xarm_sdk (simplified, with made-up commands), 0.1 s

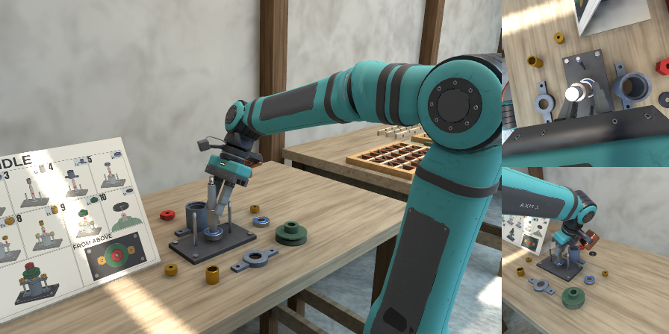R 483 114 93, -7 45 -89, 99 15 0, 26. Base. Camera -325 541 489, 80 -52 -31, -55 -84 0
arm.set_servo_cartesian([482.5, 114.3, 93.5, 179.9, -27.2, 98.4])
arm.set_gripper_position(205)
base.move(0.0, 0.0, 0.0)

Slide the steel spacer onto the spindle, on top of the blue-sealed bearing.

arm.set_servo_cartesian([482.0, 113.8, 72.3, 179.8, -27.0, 98.4])
arm.set_gripper_position(3)
base.move(0.0, 0.1, 0.0)
